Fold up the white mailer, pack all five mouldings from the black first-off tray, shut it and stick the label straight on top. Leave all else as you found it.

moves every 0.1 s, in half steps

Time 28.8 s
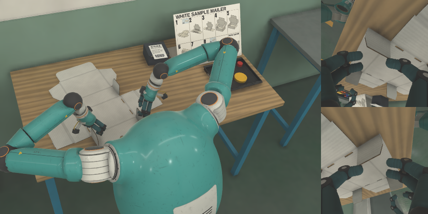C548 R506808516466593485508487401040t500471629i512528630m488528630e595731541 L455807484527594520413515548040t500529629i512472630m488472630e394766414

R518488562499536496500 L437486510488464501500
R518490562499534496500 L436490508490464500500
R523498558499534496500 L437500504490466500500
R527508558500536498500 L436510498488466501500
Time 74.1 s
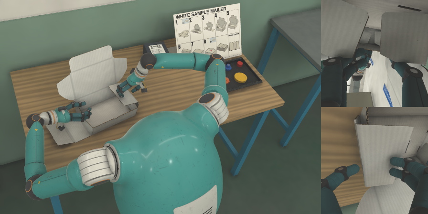C548 R489808541462592504425472440054t500464634i512535635m488535635e585756543 L443809513580521556441510580044t500539652i512476648m488480647e415803408

Lm500509501
Li500503501m500509500
Li500502501m500506499
Li500503501
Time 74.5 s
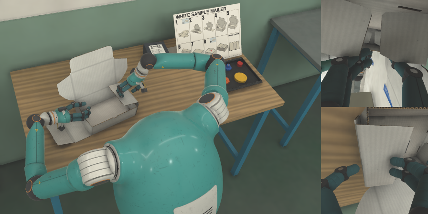C548 R489808541462592504425472440054t500464634i512535635m488535635e585757543 L444809513580521556441509580035t500539652i512484649m488489647e416803408

hold
Ri500501500
hold
hold
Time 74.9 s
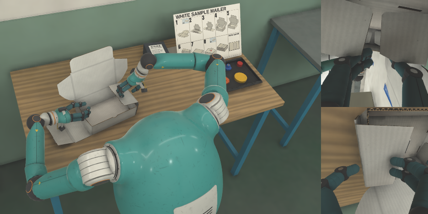C548 R489808541462592504425472440055t500464634i512536635m488535635e585756543 L444809513580521556441509580033t500539652i512487649m488490647e416803408

L500524498498498498500
L500526498500496500500
Ri500501501 L502526498500494500500
L502528498500496500500
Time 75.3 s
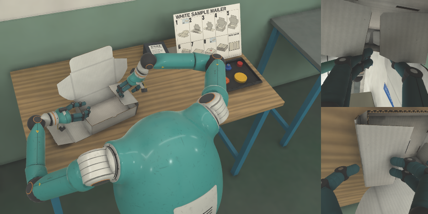C548 R489808541462592504425472440055t500464634i512536635m488535635e585756543 L444809513578521559439506579032t500539652i512489649m488490647e416804406

L502528498500498498500
hold
hold
Li500506496m500506498
Ri500499500 Li500508496
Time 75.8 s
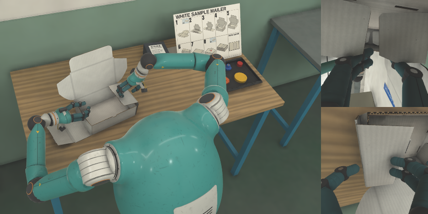C548 R489808541462592504425472440055t500464634i512536636m488535635e585757543 L444809513578521559439505579030t500539652i512491648m488491646e417804406

hold
Li500503498
Li500502498
L500524498i500502498
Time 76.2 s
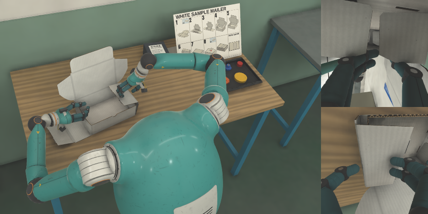C548 R489808541462592504425472440055t500464634i512536635m488535635e585757543 L444810513578521559439505579023t500538652i512501642m488495645e417804406

Li500502498
hold
hold
R491508496
R484512491
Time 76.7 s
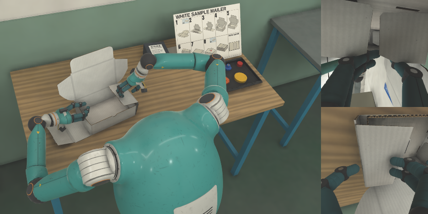C548 R488808540462592504425472440054t500464634i512535635m488535635e585757543 L444810513578521559439505579022t500538652i512503641m488496645e417804406

R484518491502500498500
R489524494505500493500
R496526499505502493500e480502502
R498526502505504493500
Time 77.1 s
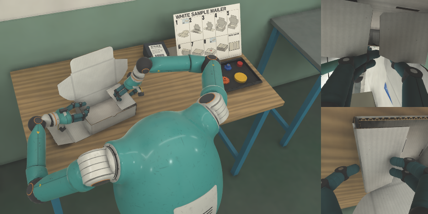C548 R486812538465594507424476440054t500464634i512535635m488535635e581759544 L444810513578521559439505579022t500538652i512503640m488496645e417805406

R503524505505502493500
R506522507
R503516505502500498500
hold
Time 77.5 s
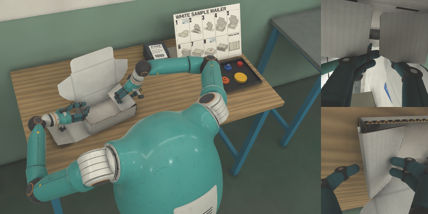C548 R487816539468594509423480440055t500464634i512536635m488535635e580760543 L444810513578521559439505579022t500538652i512503640m488496645e417805406

hold
hold
R500512502502502498500t500505495m500495495
R503524503
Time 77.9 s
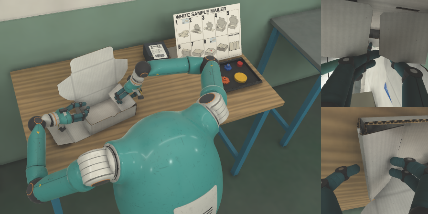C548 R487818539469595510422481441050t500466632i512536635m488533633e579760543 L444810513578521559439505579022t500538652i512503640m488496645e417805406

R503534505501500496500
R503536505503500495500t500501499m500496499
R503530503505502495500m500495500
R503526503505502493500t500501500m500499500
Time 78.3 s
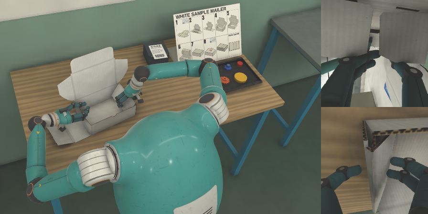C548 R488824540472595512421485441046t500468629i512535635m488529631e579763543 L444810513578521559439505579021t500538652i512504640m488496645e417805406

R501522504504502491500t500502500m500501500
R501518504505504493500t500503500
R501516504505502495500t500507500
R501516504503500495500
